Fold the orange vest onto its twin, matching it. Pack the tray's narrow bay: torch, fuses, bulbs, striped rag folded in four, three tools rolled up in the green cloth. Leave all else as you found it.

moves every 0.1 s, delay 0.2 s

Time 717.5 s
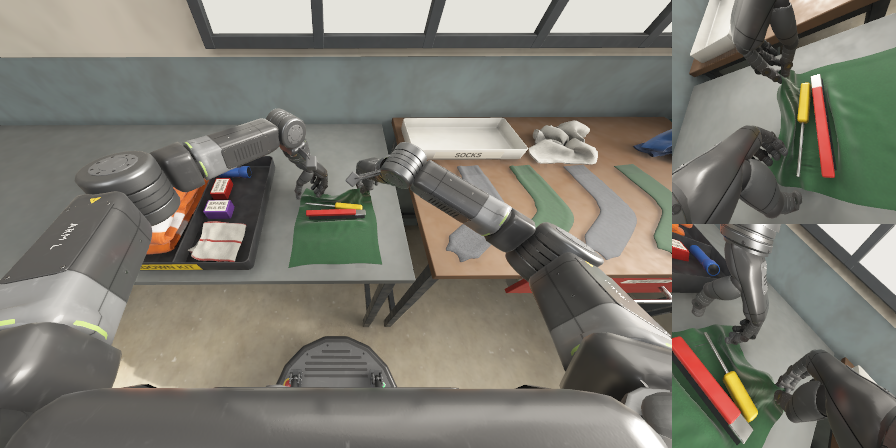C555 R521623368497600509467491594000t519546622i522557627m508553626r487547622l473549610e594589295 L479628368471594484419467452047t515483624i521421625m504421625r487422622l473420609e420565310 E500552

R499501503499501500500 L498498504503516492500t502476496i500511498m500504499r500504500l500504500
R500501502499501500500 L498500504502516493500t500497500i500502500m500502500r500500499l500500499
R500501502499502500500 L498501505502517494500t499508501i500497501m500501501l500498500
R499501502 L498501505502517494500t499513502r500498500
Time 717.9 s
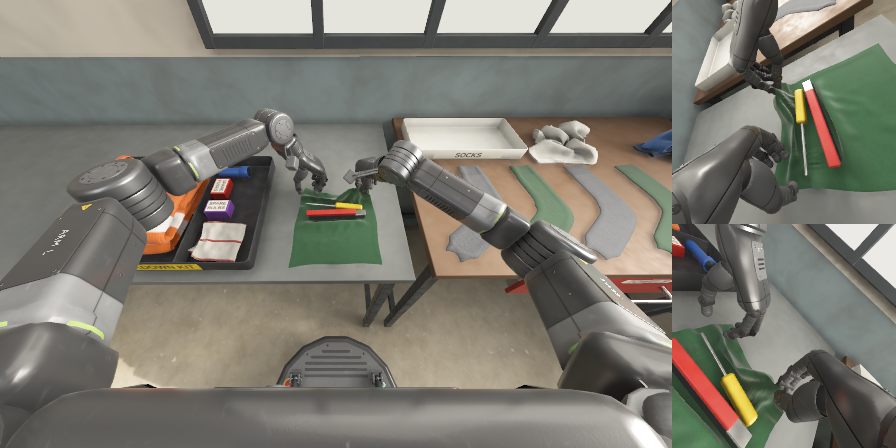C555 R521624369498600507468492595000t519546622i522557627m508553626r487547622l473549610e593589296 L479627371479598494407478470028t516470623i521429624m504425625r487425622l472423609e418567309 E500552

R499501502500501499500 L498501504501517494500m500499500l500499500
R499501502499501499500 L498501505501517494500
R499502502499502500500 L498502505500517494500
R500502502499502500500 L498503505500517493500
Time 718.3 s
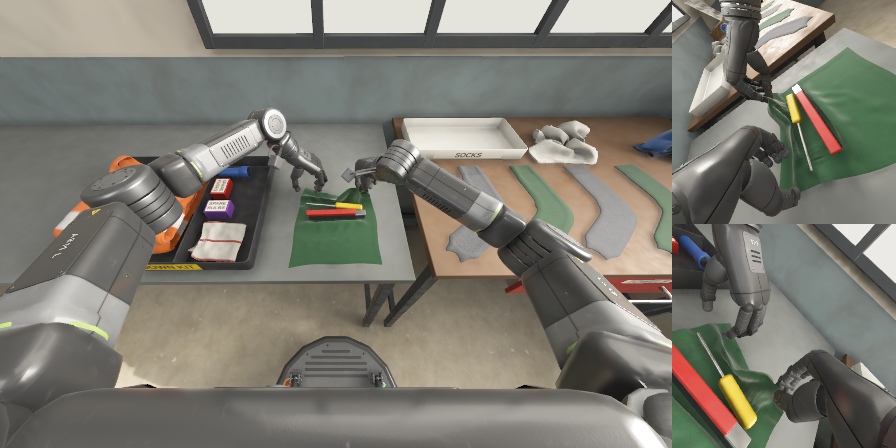C555 R520625370498600506470493595000t519546622i522557627m508553626r487547622l473549610e592589296 L478628373485599499402485490043t515482624i521424626m504424625r487423622l472421609e420570309 E500552

R500503503499502500500 L499504505500516493500
R499503503499503499500 L499505505500514493500
R499503503 L499505504499512494500
R499502502499502500500 L499505503499509495500
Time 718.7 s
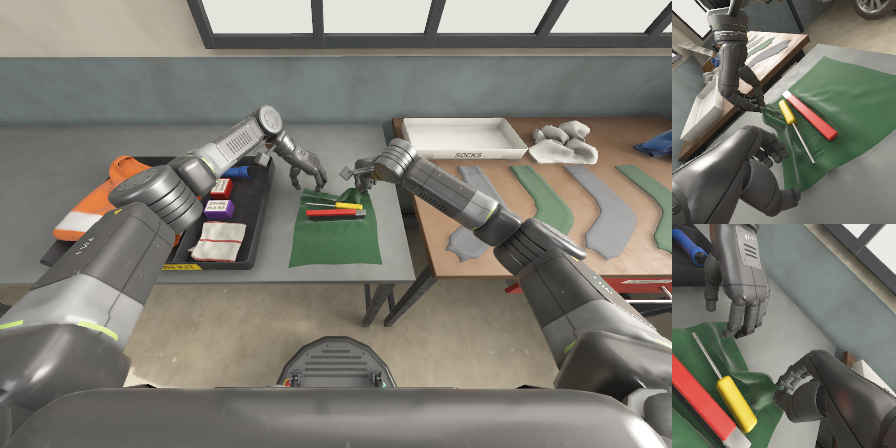C555 R520626372499600504473495596000t519546622i522557627m508553626r487547622l473549610e589590297 L478630376496600501401496514044t515482624i521424626m504423625r487423622l472421609e430572311 E500552

R500501501 L500503502500506497500
R500500500500501500500 L500501500500503499500
hold
hold
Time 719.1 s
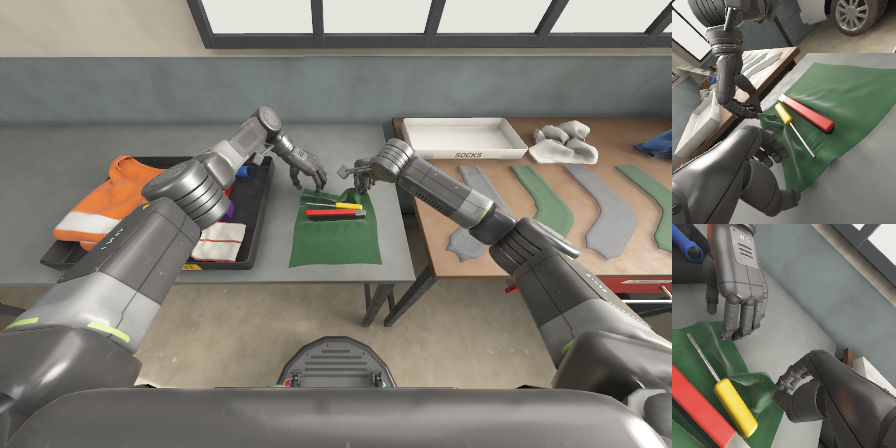C555 R520627372499600504475496597000t519546622i522557627m508553626r487547622l473549610e588590297 L478632377502600500403501523044t515482624i521424626m504423625r487423622l472421609e441570312 E500552

hold
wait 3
L500499497
hold
hold
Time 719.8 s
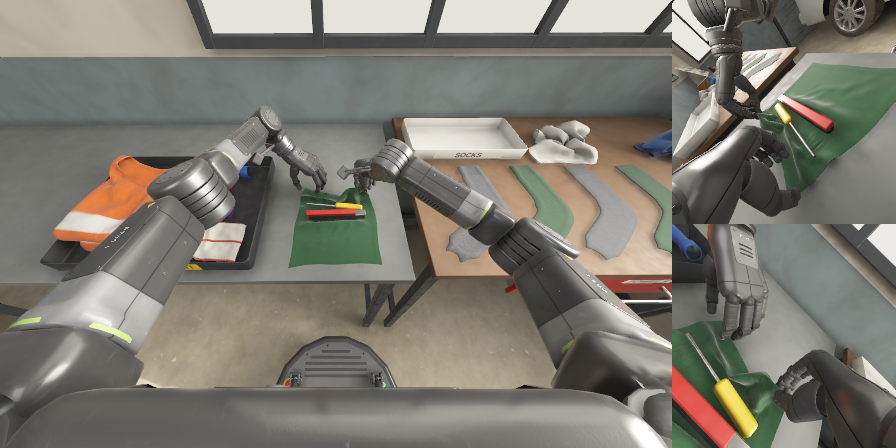C555 R520627372499600504475496597000t519546622i522557627m508553626r487547622l473549610e588590297 L478632377501600500403501523044t515482624i521424626m504423625r487423622l472421609e441570313 E500552

hold
L500500498
L499501498500499499500
L499502497
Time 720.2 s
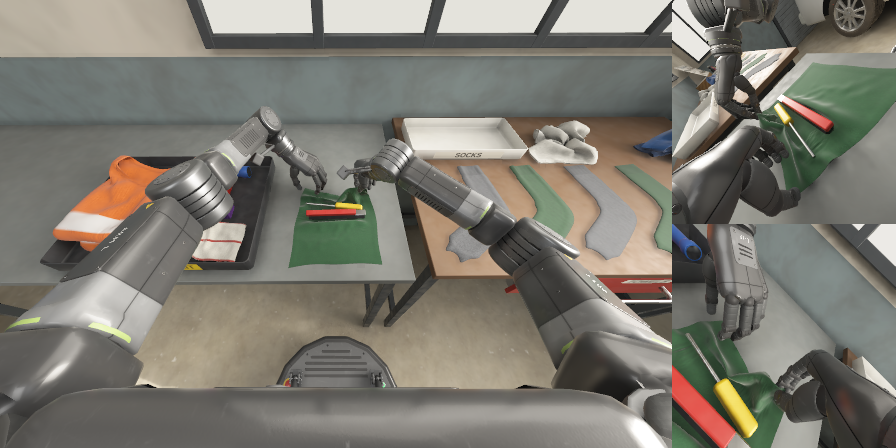C555 R520627372499600504475496597000t519546622i522557627m508553626r487547622l473549610e588590297 L478632377501600500403501523044t515482624i521424626m504423625r487423622l472421609e441570312 E500552

L499503497500498499500
L499504498
L499504498500498500500
L500503498500498500500
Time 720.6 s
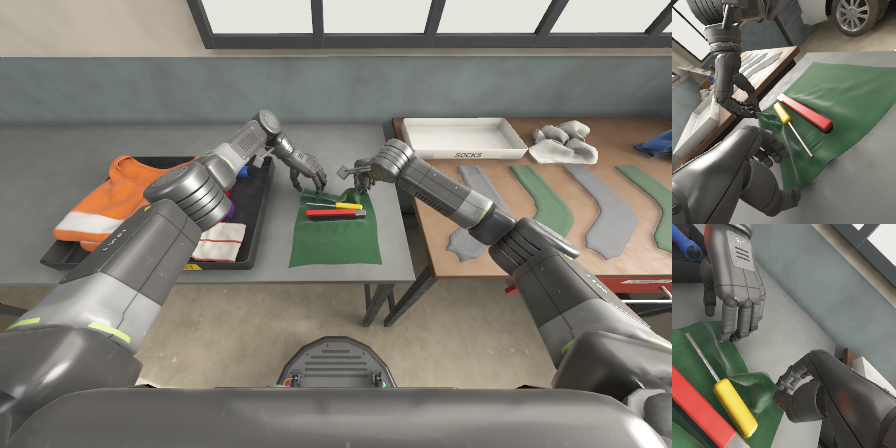C555 R520627372499600504475496597000t519546622i522557627m508553626r487547622l473549610e588590297 L478634377502600500402502521044t515482624i521424626m504423625r487423622l472421609e439572312 E500552

L499502498
hold
hold
hold
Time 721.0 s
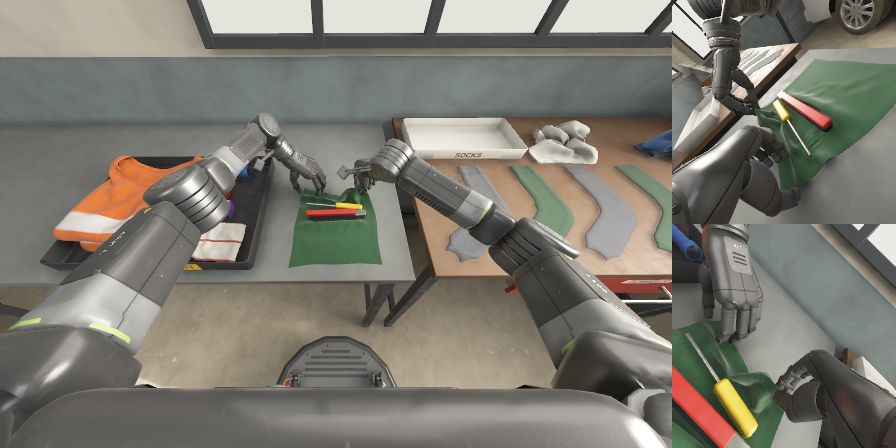C555 R520627372499600504475496597000t519546622i522557627m508553626r487547622l473549610e588590297 L478635377502600499402502520044t515482624i521424626m504423625r487423622l472421609e439573312 E500552

L500500498
L500501498
L500503498
L500503498
L500503498
L500503498
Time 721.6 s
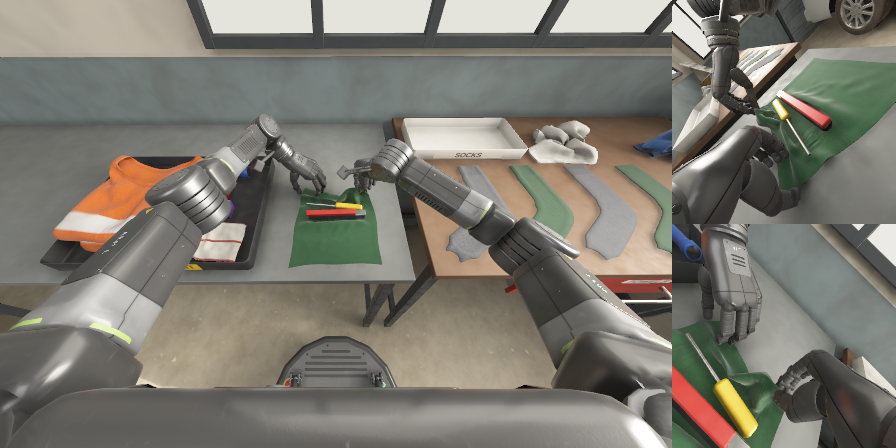C555 R520627372499600504475496597000t519546622i522557627m508553626r487547622l473549610e588590297 L478636377502600499402502520044t515482624i521424626m504423625r487423622l472421609e440573312 E500552

hold
L499503498
hold
hold
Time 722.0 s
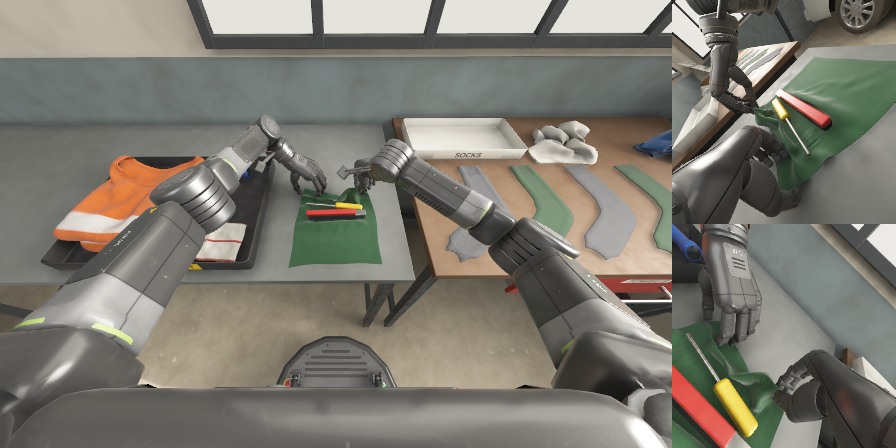C555 R520627373499600504475496597000t519546622i522557627m508553626r487547622l473549610e588590298 L478637377502600500402502520045t515483624i521424626m504423625r487423622l472421609e441573312 E500552

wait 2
Lt499500500
Li500500499
hold
L499503497500500500500m499500500
hold
Lt498499500
L499503498500499500500
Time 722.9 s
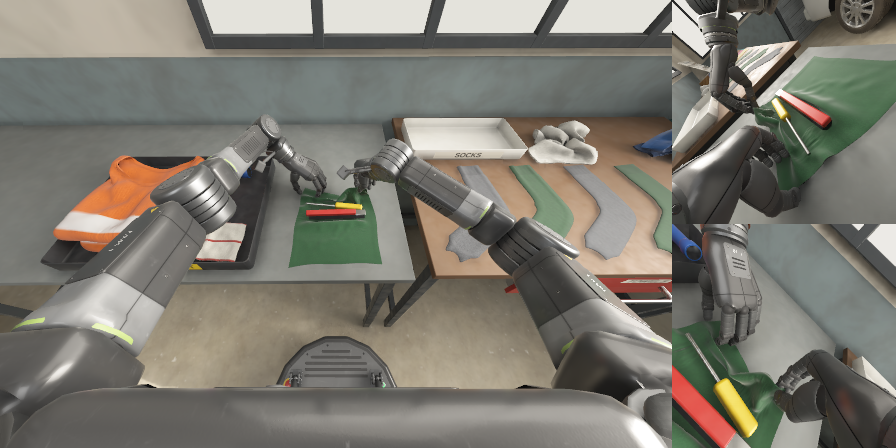C555 R520627373499600504475496597000t519546622i522557627m508553626r487547622l473549610e588590298 L478637377501600500402501520044t515483624i521424625m504424625r487423622l472421609e441573312 E500552

hold
hold
hold
Lm501500500
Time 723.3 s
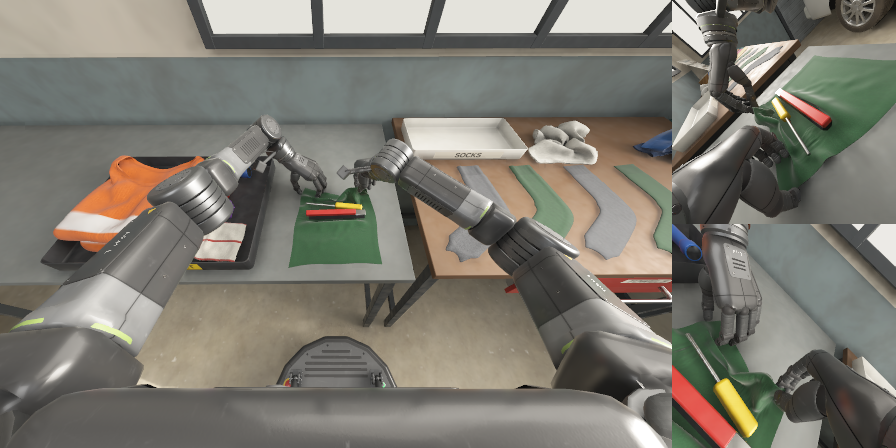C555 R520627373499600504475496597000t519546622i522557627m508553626r487547622l473549610e588590298 L478637377501600500402501519044t515483624i521424625m503424625r487423622l472421609e440573312 E500552

L499503498500500500500i500500501m501500501
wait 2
L499503497500500501500
hold
Li500499500
Lt501500500
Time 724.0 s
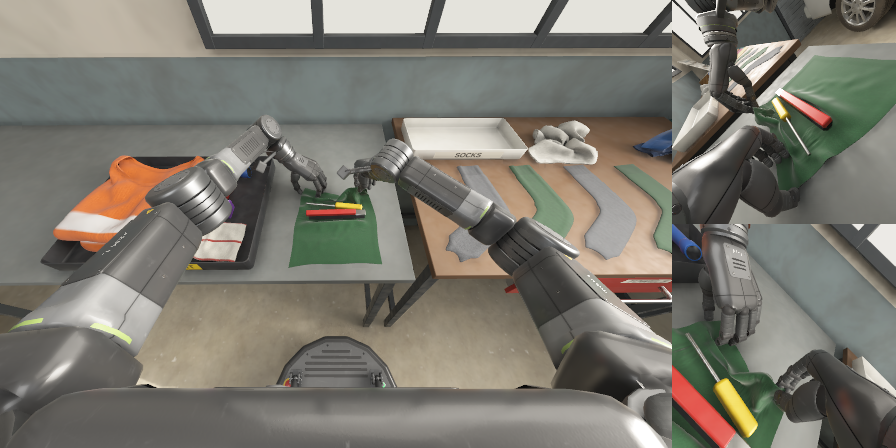C555 R520627373499600504475496597000t518546622i522557627m508553626r487547622l473549610e588590298 L478637377501600501402501519043t514482624i521425626m504425625r487423622l472421609e439573312 E500552

Lm500498500
hold
Lt501501500
Lt502501500
L498503498500500500500i501498500
L498504498500500499500m499499501
hold
L499503497i500499500
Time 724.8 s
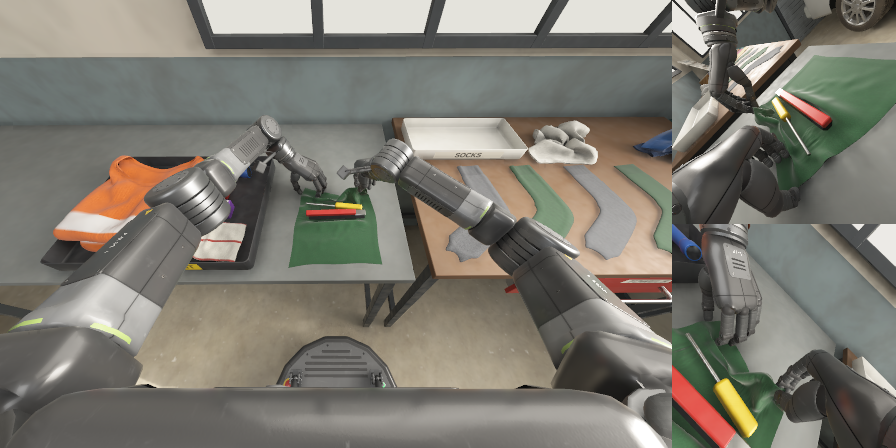C555 R520627373499600504475496597000t518546622i522557627m508553626r487547622l473549610e588590298 L478637377501600501402501519044t515482624i521424625m504423625r487423622l472421609e439573312 E500552

L499503497499500500500
L499503498t501501501m500499501
Li500501500
hold
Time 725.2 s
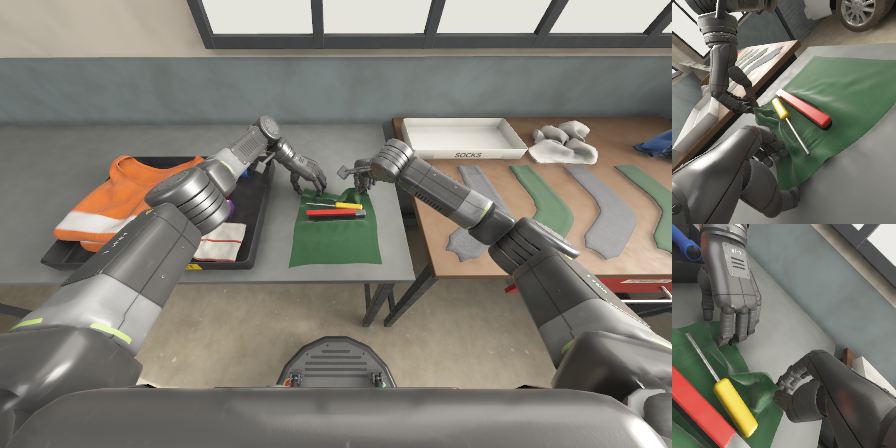C555 R520627373499600504475496597000t518546622i522557627m508553626r487547622l473549610e588590298 L478637377502600500402502519044t515482624i521423625m503424625r487423622l472421609e439573312 E500552

hold
Lm501499500
L499504497500500501500
Lt500502500
L498503497
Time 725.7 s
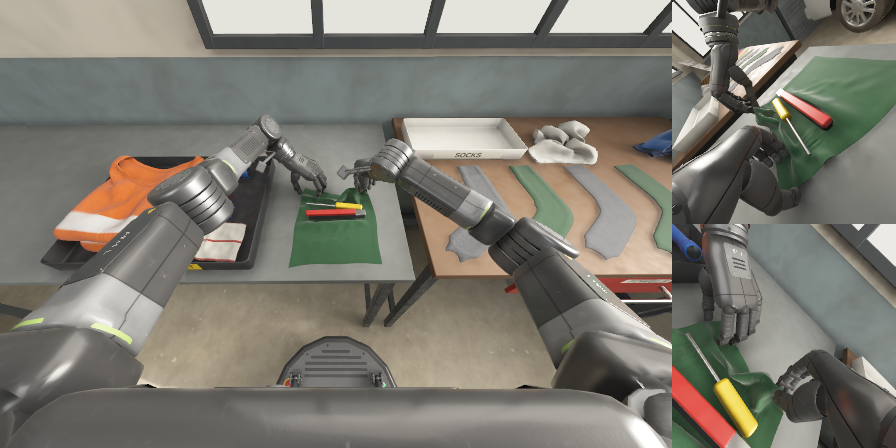C555 R520627373499600504475496597000t518546622i522557627m508553626r487547622l473549610e588590298 L478637377502600500402502519044t515482625i521423625m504424626r487423622l472421609e440573312 E500552

Lt500501500m500498500
hold
Li499500500
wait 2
Lt500497500i500503500m500502500r500504500l500504500
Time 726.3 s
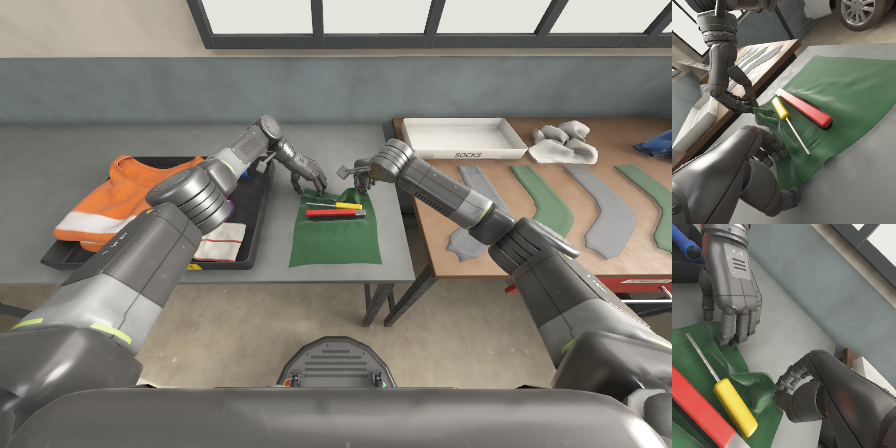C555 R520627373499600504475496597000t518546622i522557627m508553626r487547622l473549610e588590298 L478637377501600500402501519044t515482624i521424625m504423625r487423622l472421609e439573312 E500552

Lt500495500i500509500m500508500r500505500l500505500
Li500507500m500511500r500505500l500505500
Lt500495500i500505500m500504500r500505500l500505500
Lt500495500i500504500m500504500r500505500l500505500
Lt500495500
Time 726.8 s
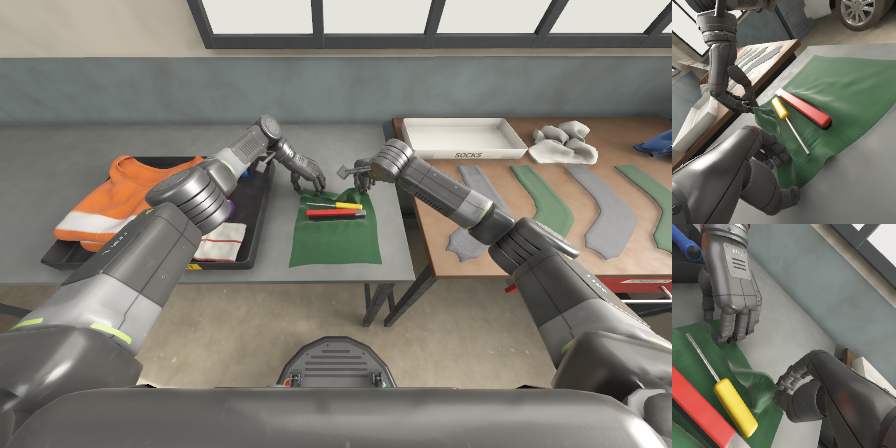C555 R520627373499600504475496597000t518546622i522557627m508553626r487547622l473549610e588590298 L478637377501600500402501519035t515481625i521430625m504432625r487428622l472426609e439573312 E500552

Lt500494500
Lt500498499m500499500r500502500l500502500
Lt502480495i500510498m500505499r500506500l500507500
Lt503467488i500517494m500509497r500506500
L499503498500500501500t503468487i500517494m500509497
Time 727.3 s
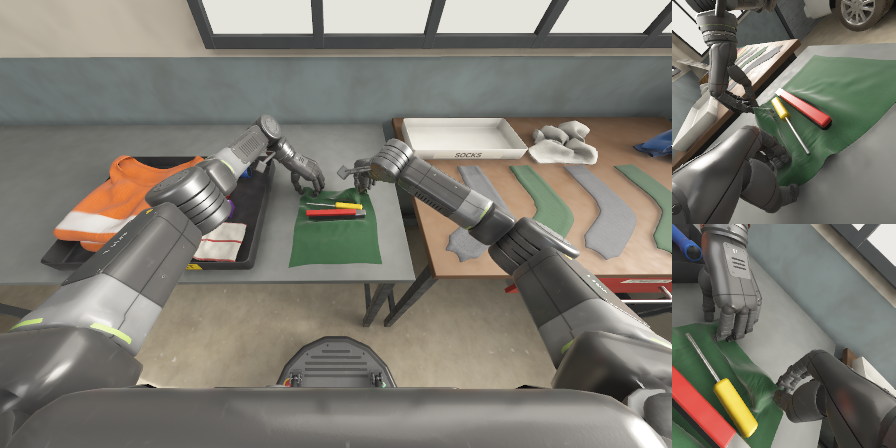C555 R520627373499600504475496597000t518546622i522557627m508553626r487547622l473549610e588590298 L478637377501600500402500519029t515478625i520433625m504434625r487433622l472431609e439573312 E500552

Lt501487495i500509497m500505499r500504500l500504500
Lt501498500i500505499m500500501
Lt500503502i499503500r500504500l500503500
Lt501490496i499510497m500503499r500504500l501503500
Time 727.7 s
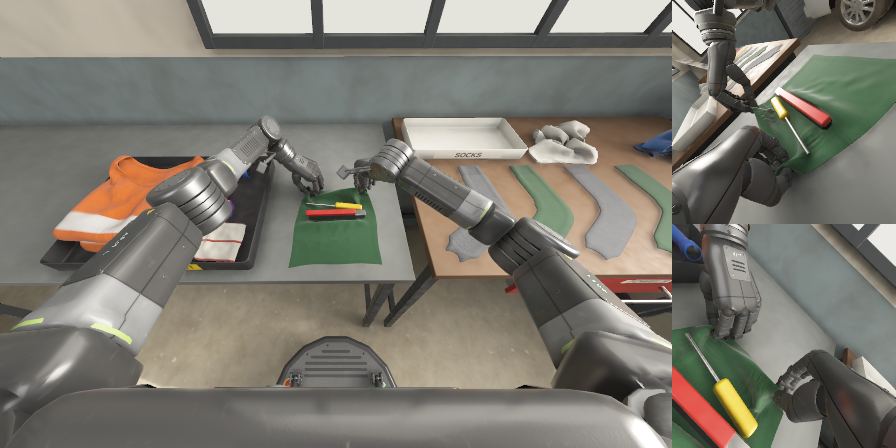C555 R520627372499600504475496597000t518546622i522557627m508553626r487547622l473549610e588590298 L478637377500600500402500519000t516456619i521443623m504443623r487440622l472439609e439573312 E500552

Lt504475487i499518493m500508497
L499501498t505471483i499520491m500509497l500502500
Lt505471483i498521491m500508497r500502500l500502500
Lt505471482m501508497r500502500l500502500
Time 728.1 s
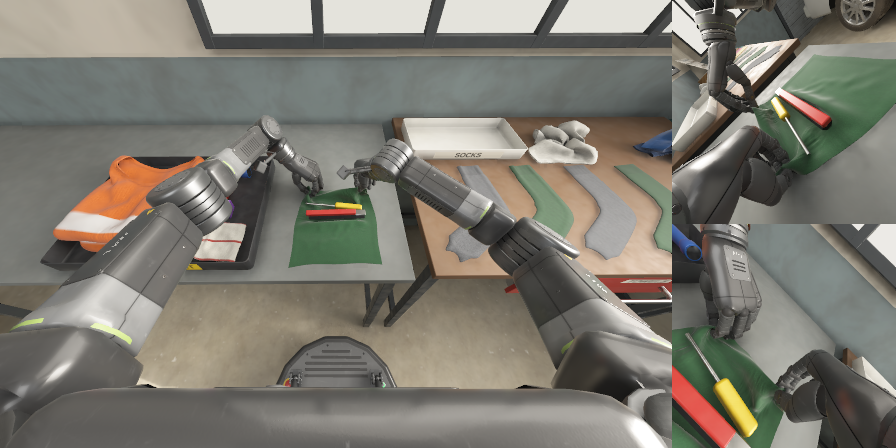C555 R520627373499600504475496597000t518546622i522557627m508553626r487547622l473549610e588590298 L478637377500600500402500519000t516456620i521444623m504445622r487444622l473442609e439573312 E500552

Lt504470482i497523490m501508497r500503500l500503500
Lm501509497r500503500l500503500
L499501498t504470482i496524489r500503500l500503500
Lt505470481i497526488m500510495
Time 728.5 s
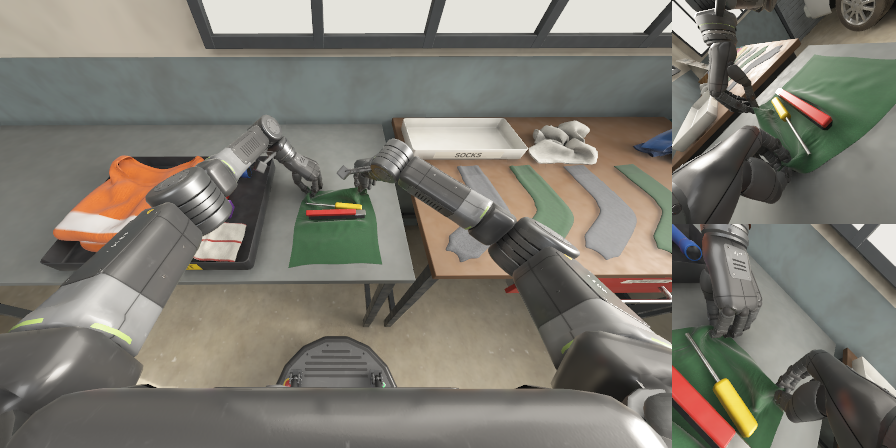C555 R520627372499600504475496597000t518546622i522557627m508553626r487547622l473549610e588590298 L478637377500600500402500519000t516454619i523444625m504447623r487447622l472445609e439573312 E500552

Lt505469481m500511495r500502500l500502500
L499502498i497527487
Lt506469480r500502500l500502500
Lt506468480i497528487m502511495
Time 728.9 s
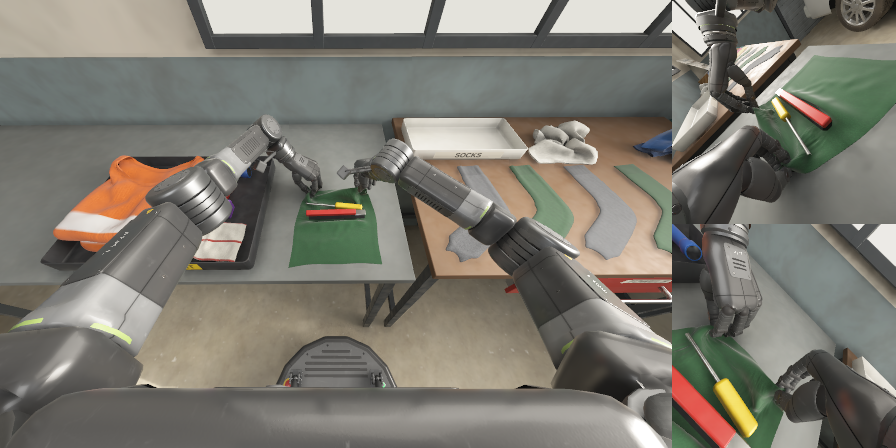C555 R520627373499600504475496597000t518546622i522557627m508553626r487547622l473549610e588590298 L478637377500600500402500519000t515453620i522443625m503448624r487450622l472448609e439573312 E500552

hold
L499500498r500501500l500501500
L499499498t507467479i497529486m503511495r500501500
L500496498500501500500
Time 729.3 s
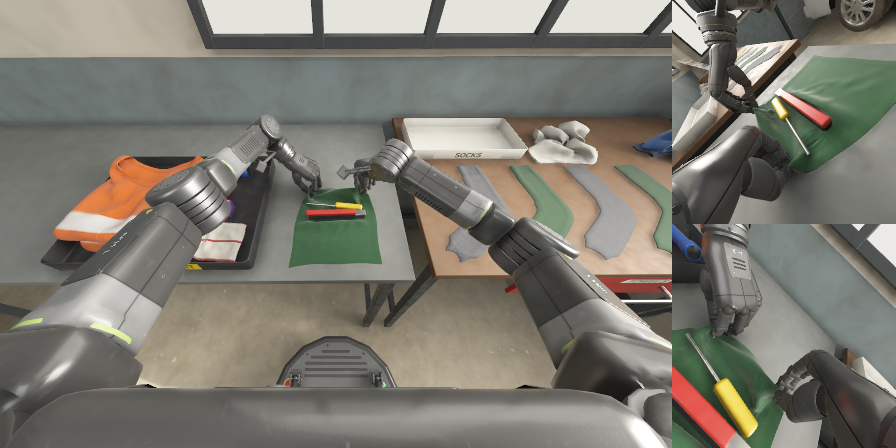C555 R520627373499600504475496597000t518546622i522557627m508553626r487547622l473549610e588590298 L478637377500600500402500519000t515453621i522444626m502449624r487452622l472450609e439573312 E500552

R501498499 L500492497500502500500t507466478i497530485
R501497498 L500488496500503500500i496531485m503511494
R501496497 L499486495500503501500
R501496497 L499485495500504501500m504512494
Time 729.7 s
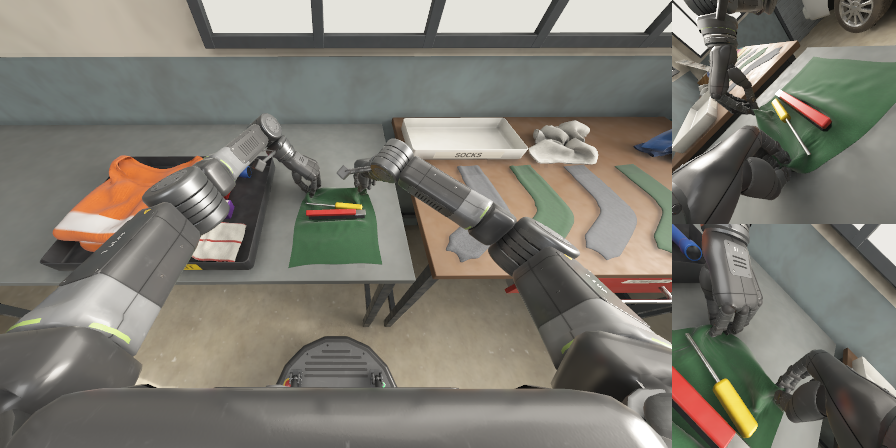C555 R520627372499600504475496597000t518546622i522557627m508553626r487547622l473549610e588590297 L478635376500600500402500520000t515453621i522443627m502450625r487453622l472451609e438573312 E500552

R501496497 L500486494500505500500t506466478
R501496496 L501487493500506499500
R501496496501501500500 L501488492500507500500i495532484
R500496496502501501500 L500489492500507500500i495533484
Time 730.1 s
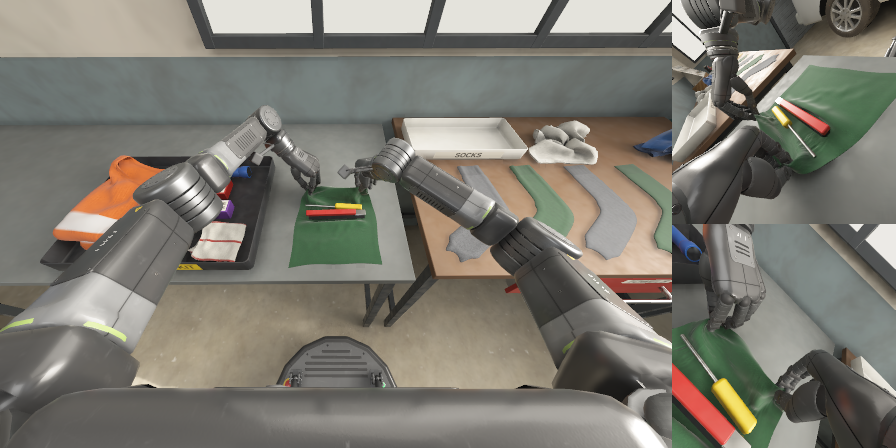C555 R521626372499600504475496597000t518546622i522557627m508553626r487547622l473549610e589590297 L478630375500600500404500526000t515452621i523443627m502451625r487453622l472451609e435571312 E500552

R500496496502500501500 L500491492500506500500
R500497496 L501493493499505500500
R500497497501500500500 L501495495500504500500t506466477
L501497497500502500500
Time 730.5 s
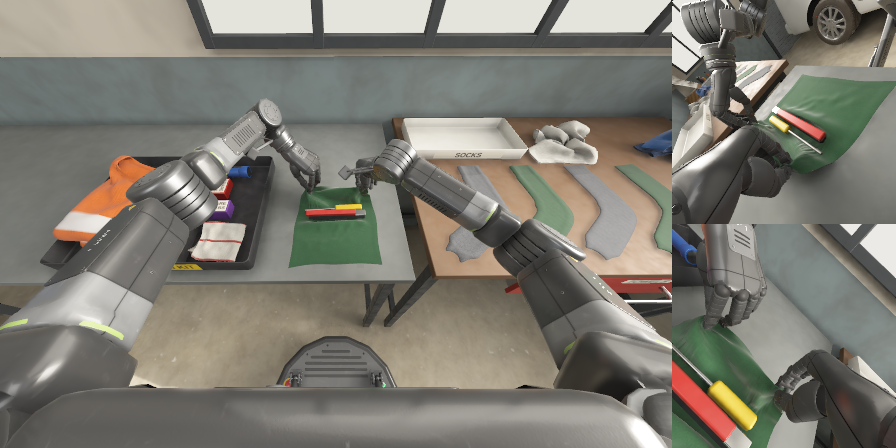C555 R521625370498600506476494597000t518546622i522557627m508553626r487547622l473549610e590590296 L478626372500600500406500535000t515452621i523442628m502451625r487453622l472451609e434570312 E500552

hold
hold
R500498498 L500497497501501500500
R500496497501500500500 L500496495503501500500
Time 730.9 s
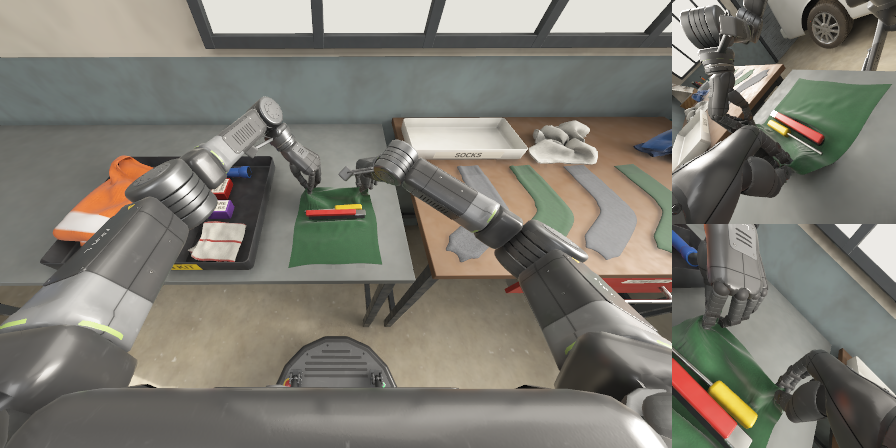C555 R521624370498600506476493597000t518546622i522557627m508553626r487547622l473549610e590590296 L478625372500600500407500537000t515452621i523442628m502451625r487453622l472451609e434570312 E500552

R500494496502500499500 L499495493505502500500
R500492495503500499500 L499494491506503500500
R500491493504500499500 L499493489508504500500
R500491491506500499500 L500492486509505500500
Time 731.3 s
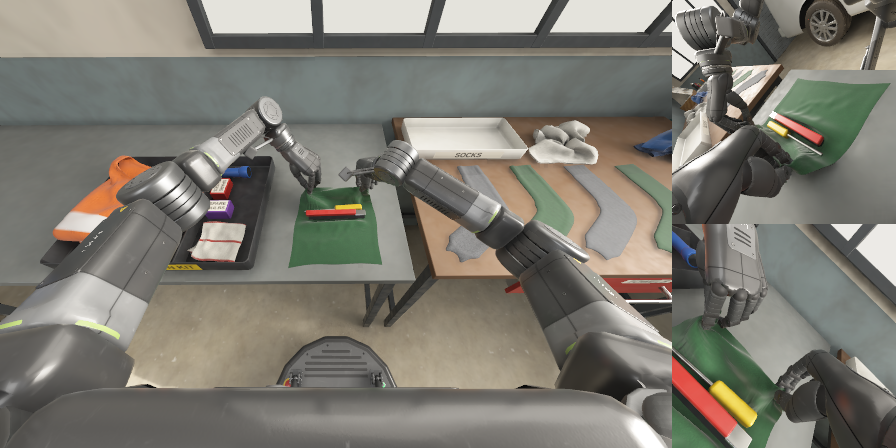C555 R521624369499600508476492597000t518546622i522557627m508553626r487547622l473549610e591590296 L478625370500600503408498539000t515452621i523442628m502451625r487453622l472451609e429571311 E500552

R500492489507499499500 L500493485511505500500e470500490
R500492488507499499500 L500493484512505500500
R501493487507500500500 L499494484512505501500
R501494486508500500500 L500495484512506501500
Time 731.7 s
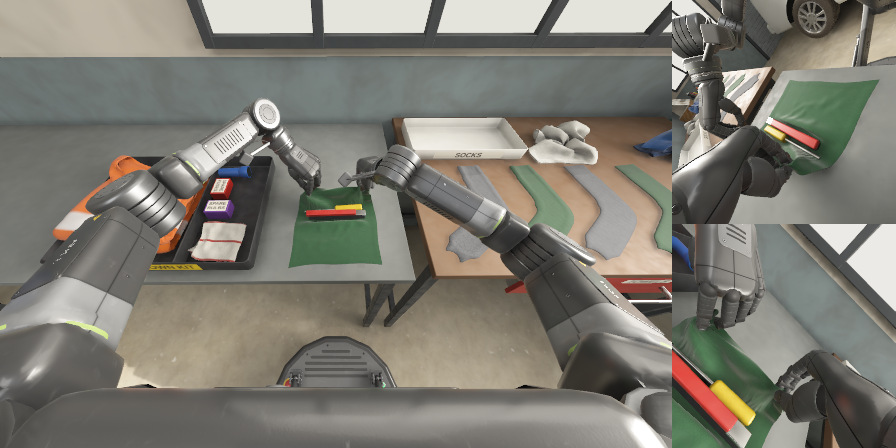C555 R521620366500599516475484596000t518546622i522557627m508553626r487547622l473549610e594591293 L479622366500598518411492545000t515451621i523442628m502451625r487453622l472451609e415572306 E500552

R501495485508500500500 L500496485512506501500
R501496484509500500500 L500496485512505502500
R500497484509500500500e509505490 L500498484512504502500
R500499484509500500500 L500499484512504502500
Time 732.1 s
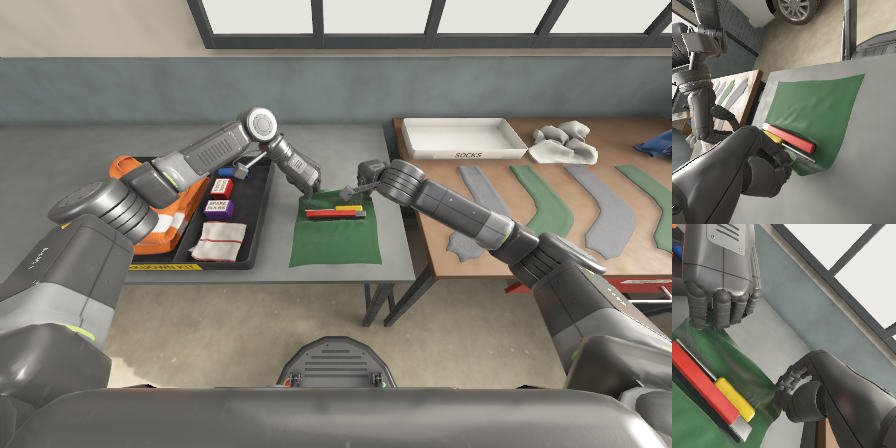C555 R521618362500597525475476594000t518546622i522557627m508553626r487547622l473549610e597593291 L479620361500595532414484549000t515451621i523442628m502451625r487453622l472451609e409572303 E500552

R500501485510500500500 L500501485512504502500
R500503485510500500500 L500502486513504502500
R500505486509500500500 L500503486513504503500
R500506486509500500500 L500504486512504503500
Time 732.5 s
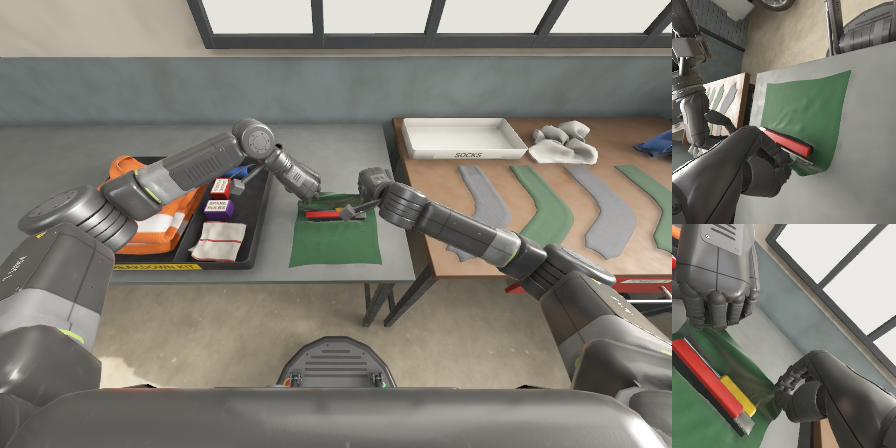C555 R521618357500593538475464590000t518546622i522557627m508553626r487547622l473549610e600595286 L479620356500588548418473550000t515451621i523442628m502451625r487453622l472451609e402573299 E500552

R500507488508500500500 L500504488510503502500
R500506490507500500500 L500505490508503502500
R500504493505500500500 L500503493506502501500
R500503495503500500500 L500502495504502501500
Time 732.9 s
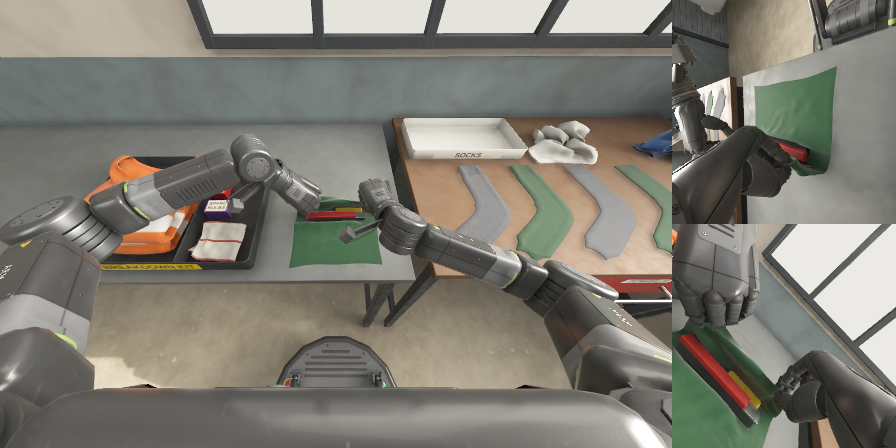C555 R521621352500587550475452584000t518546622i522557627m508553626r487547622l473549610e602601279 L479622351500578563422461548000t515451621i523442628m502451625r487453622l472451609e396574295 E500552

R500502497
R500500498
L500499498
hold
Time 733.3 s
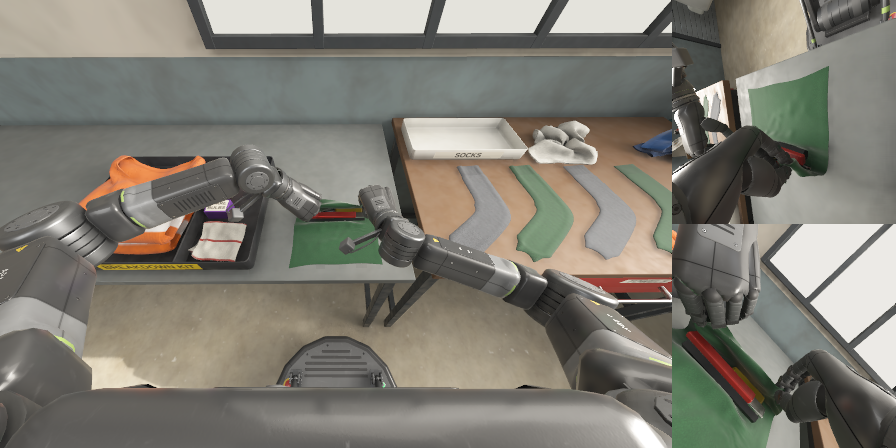C555 R521622350500585553475449582000t518546622i522557627m508553626r487547622l473549610e602602278 L479622350500575567423458548000t515451621i523442628m502451625r487453622l472451609e395575294 E500552

hold
R500499499501500500500 L500499499501500500500
R500500498502500500500 L500500498502499500500
R500502496503500500500 L500501497503499500500
R501504495503500500500 L500502496504499500500
R500504494503500501500 L499502495505499500500
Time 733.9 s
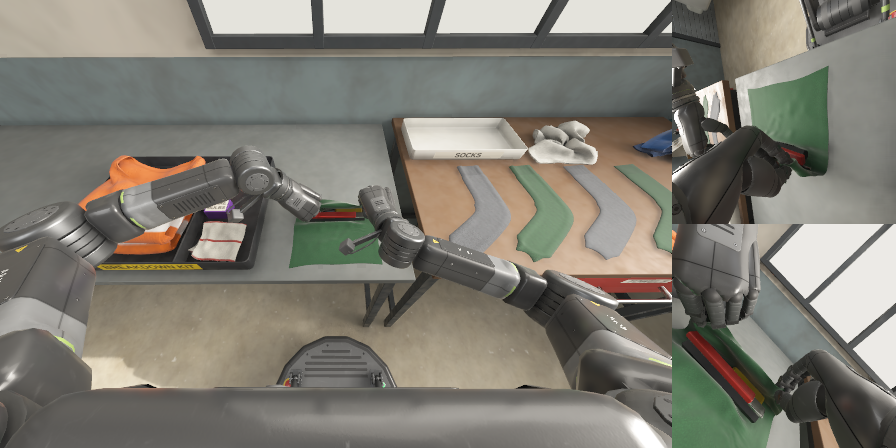C555 R521622350500584554475448581000t518546622i522557627m508553626r487547622l473549610e602603277 L479623350500574568423457547000t515451621i523442628m502451625r487453622l472451609e395575294 E500552

R500504495503501501500 L500503495506499500500
R500504495504501500500 L500503496506500500500
R501505495 L500503495505500499500
R501505495503500500500 L499503496505499499500
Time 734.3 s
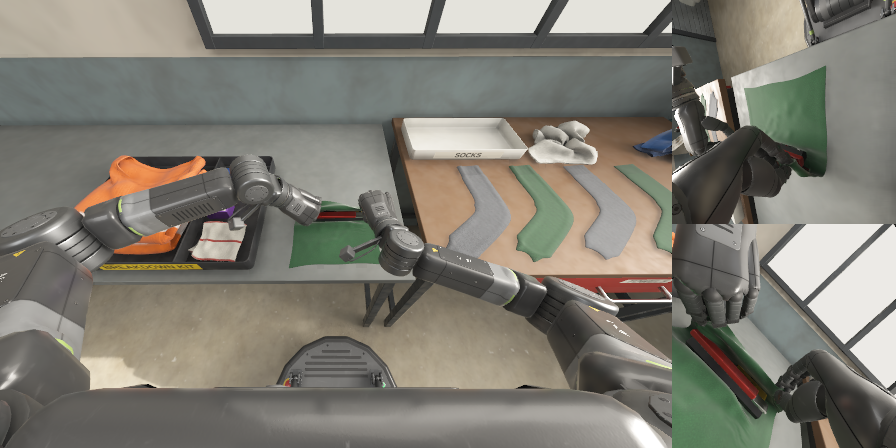C555 R521624349499582557476445580000t518546622i522557627m508553626r487547622l473549610e603604275 L478624349499570572422454543000t515451621i523442628m502450625r487453622l472451609e394576292 E500552

R501505496503500500500e502501496 L499504495505499499500
R500505496503500500500 L500504496505499499500
R500504496503500500500 L500503496506499499500
R500505495 L500504496506499499500
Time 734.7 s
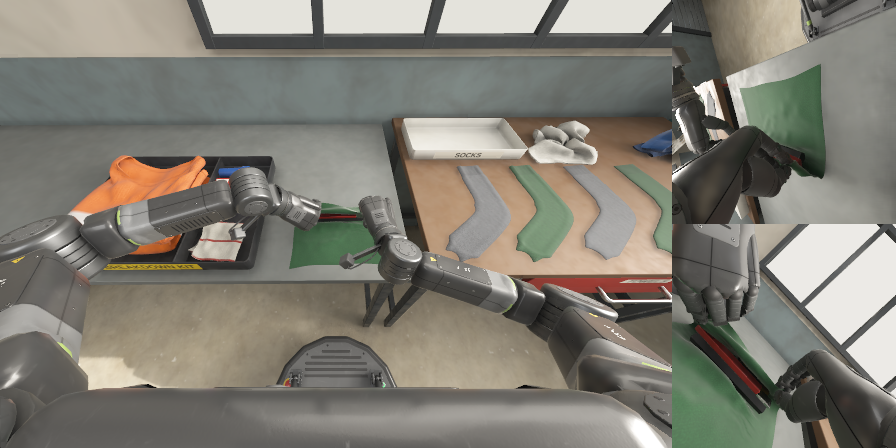C555 R522626347500579561476441577000t518546622i522557627m508553626r487547622l473549610e603606272 L478626347499564577421452539000t515451621i523442628m502450625r487453622l472451609e392579289 E500552

R500505496502500500500 L500504496506499499500
R500504496 L500504495506500499500
R500504496502500500500 L499504496506499499500
R501505497 L499504496506499499500
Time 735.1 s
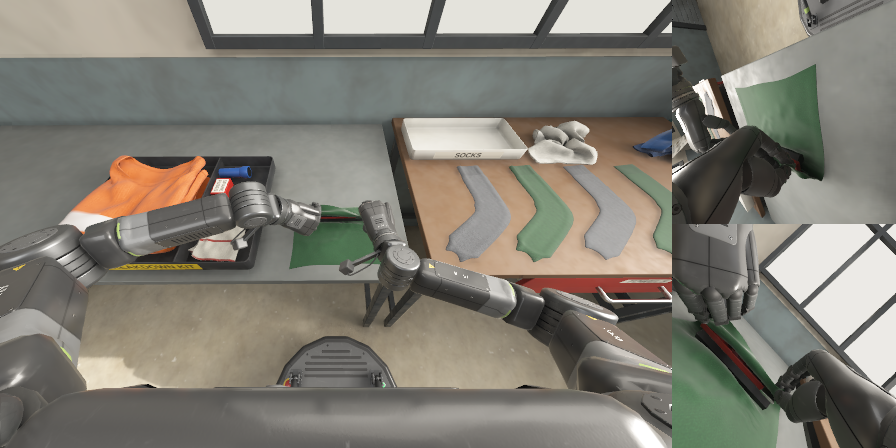C555 R522628346500578563476439576000t518546622i522557627m508553626r487547622l473549610e603607271 L478627346499558581420451535000t515451621i523442628m502450625r487453622l472451609e391581287 E500552

R501505497501500500500 L500504497506499499500
R501503498 L500503497505500499500
hold
hold
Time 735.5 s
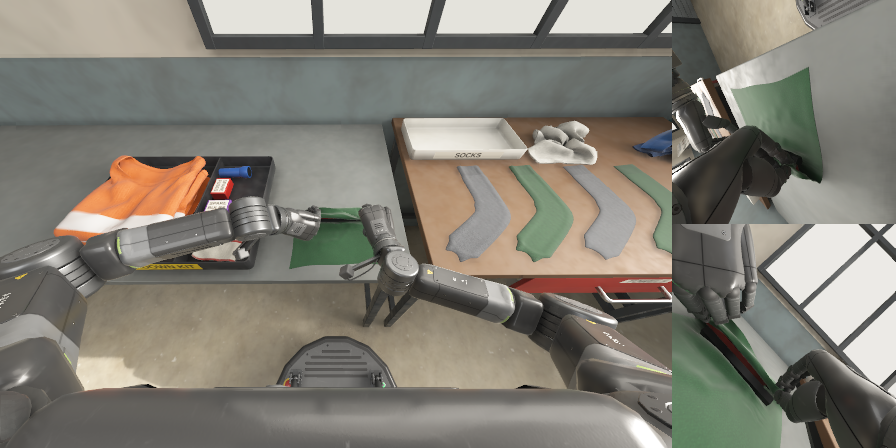C555 R522631345500577564476438574000t518546622i522557627m508553626r487547622l473549610e603608269 L478629345499551586419449529000t515451621i523442628m502450625r487453622l472451609e390585284 E500552

hold
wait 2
L499500501
hold
L500500501
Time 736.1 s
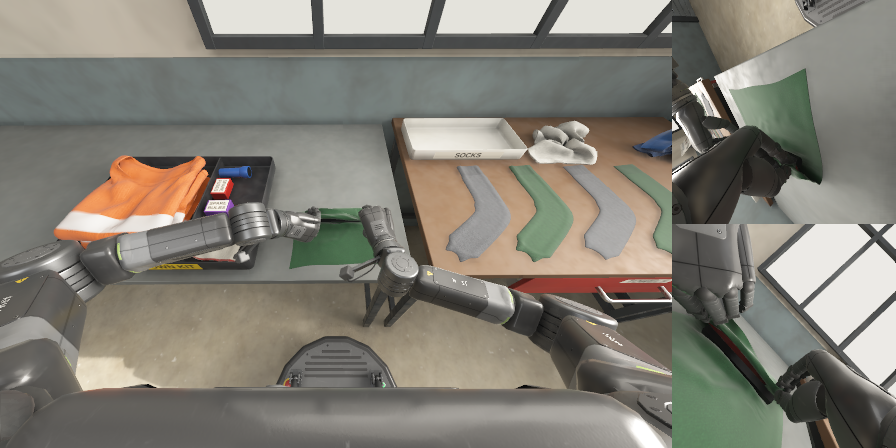C555 R522631345500577564476438574000t518546622i522557627m508553626r487547622l473549610e603608269 L478629345500549587419449529000t515451621i523442628m502450625r487453622l472451609e389585283 E500552

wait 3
Lt505470480i496531485m503510493r500499500l500499500
Lt503487493i497516493m502501497r500492501l499493501
Lt500512502i498497498m502488500r500486501l499486501
Lt500523504i499491498m502483502r500483500l501482500
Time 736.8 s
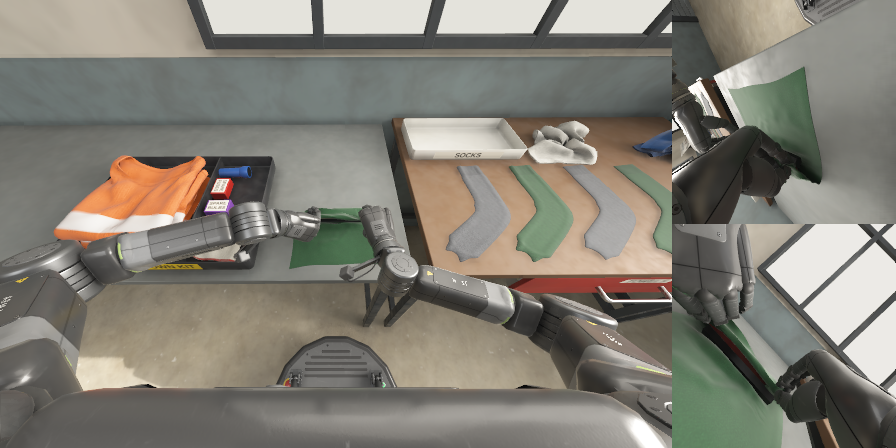C555 R522631345500577564476438574000t518546622i522557627m508553626r487547622l473549610e603608269 L478629345500549587419449529000t515451621i523442628m502450625r487453622l472450609e390585283 E500552

Lt499527505i499492498m502484501
R500500499 Lt499516502m501492500r500493499l501493499
Lt500505500i500498500
Lt500499500m500501500
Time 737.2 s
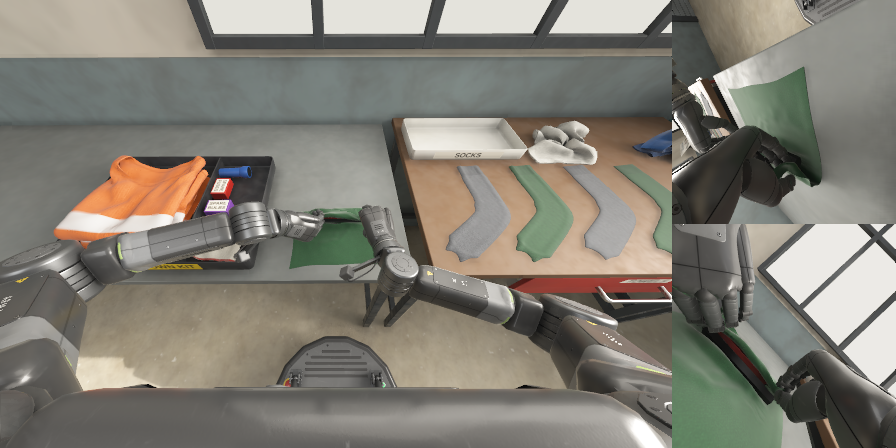C555 R522631345500577564476438574000t518546622i522557627m508553626r487547622l473549610e603608269 L478629346500549587419449529025t515473625i521433625m504433626r487434622l473431610e390585283 E500552

Lm500501500
L501499499
hold
L502499500
L501499500
hold
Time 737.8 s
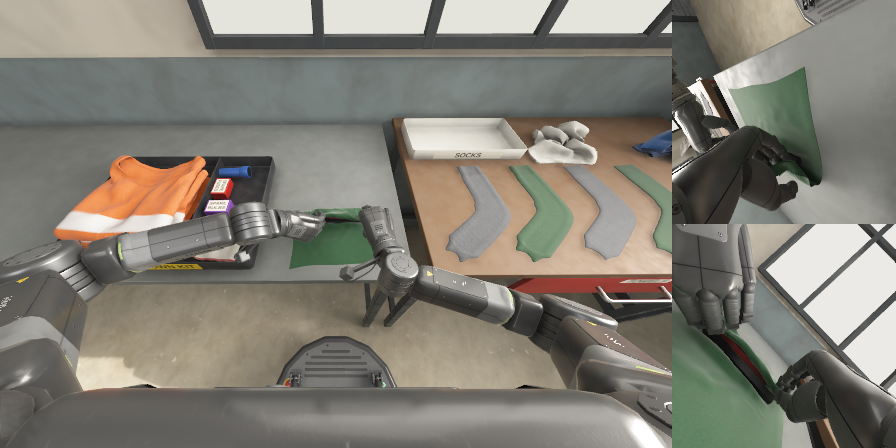C555 R522631345500577564476438574000t518546622i522557627m508553626r487547622l473549610e603608269 L478629345500549587419449529026t515474625i521432625m504433625r487433622l472430609e390585283 E500552

hold
L500498498
L500497495
L499496493499500500500
L499495491498501500500
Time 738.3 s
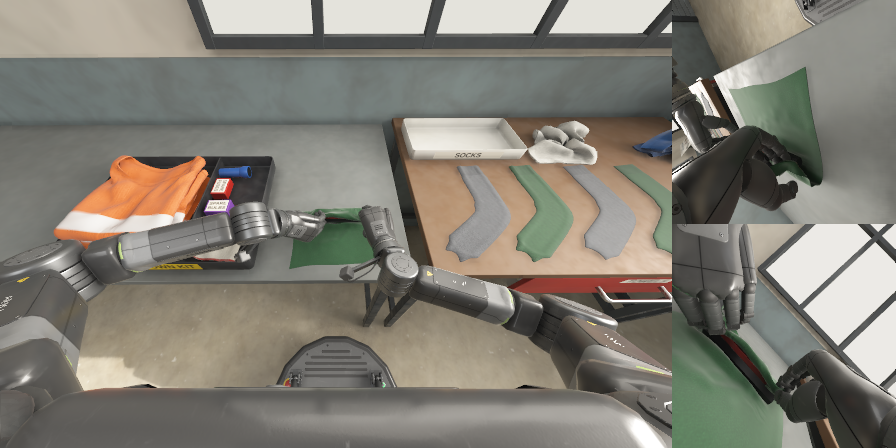C555 R522631345500577564476438574000t518546622i522557627m508553626r487547622l473549610e603608269 L478629345500549587419449529026t515474625i521432625m504433625r487433622l472430609e390585284 E500552

L498492489498500500500
L498490487497499500500
L498488488495497499500
L498487489493496497500e495490501
